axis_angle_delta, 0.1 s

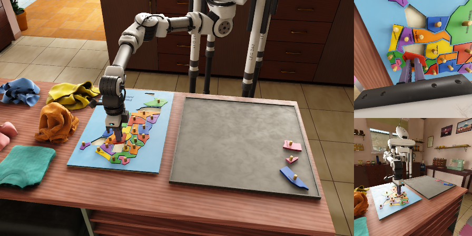R 869 -161 854, 0 0 -100, -94 -35 0, 9. Base. Camera 1534 376 1631, -70 -32 -64, -41 91 1

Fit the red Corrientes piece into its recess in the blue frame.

position: 0.6 -5.7 -0.3; rotation: -0.01 -0.05 -1.00 10.0; gripper: 0.0
base: 0.0 0.0 0.0
